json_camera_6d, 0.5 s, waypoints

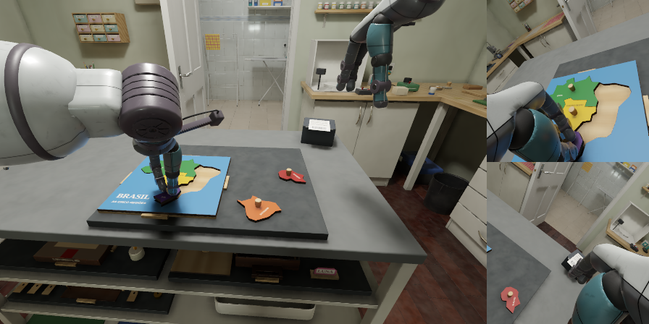R 237 -147 452, 0 87 49, -4 -49 87, 119, tips 21 -14 152, 30 130 154, 6 130 155. L -170 56 522, 0 87 50, 51 43 -75, 2, tips 23 -49 153, 30 -72 152, 5 -71 150. Camera 373, 0 -87 -49
{"right": {"position": [0.237, -0.147, 0.452], "rotation": [-0.999, 0.021, -0.038, -0.044, -0.491, 0.870], "gripper": 0.119, "thumb": [0.021, -0.014, 0.152], "index": [0.030, 0.130, 0.154], "middle": [0.006, 0.130, 0.155]}, "left": {"position": [-0.170, 0.056, 0.522], "rotation": [0.861, -0.256, 0.439, 0.508, 0.427, -0.748], "gripper": 0.002, "thumb": [0.023, -0.049, 0.153], "index": [0.030, -0.072, 0.152], "middle": [0.005, -0.071, 0.150]}}

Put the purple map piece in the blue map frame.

{"right": {"position": [0.237, -0.147, 0.453], "rotation": [-0.999, 0.021, -0.038, -0.044, -0.491, 0.870], "gripper": 0.119, "thumb": [0.021, -0.014, 0.152], "index": [0.030, 0.130, 0.154], "middle": [0.006, 0.130, 0.155]}, "left": {"position": [-0.170, 0.064, 0.527], "rotation": [0.861, -0.256, 0.439, 0.509, 0.427, -0.748], "gripper": 0.000, "thumb": [0.022, -0.060, 0.149], "index": [0.029, -0.066, 0.150], "middle": [0.006, -0.066, 0.147]}}
